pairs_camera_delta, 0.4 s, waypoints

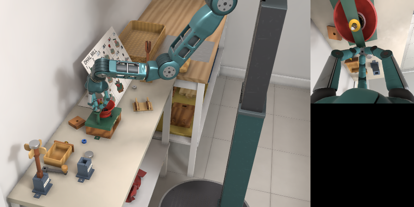R -256 11 1790, -4 82 58, 51 51 -69, 14, tips 0 -15 152, 13 8 152, -13 8 152. Base. Camera 1229, 4 -81 -58

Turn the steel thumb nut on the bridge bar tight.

position x=-1 y=+0 z=+1 rotation rx=-1.3 ry=+38.8 rz=+27.2 grip=-1 thumb thumb_x=+0 thumb_y=+1 thumb_z=+0 index index_x=+0 index_y=+0 index_z=+0 middle middle_x=+0 middle_y=+1 middle_z=+1 | base forward=+0 left=+0 turn_left=+0.0
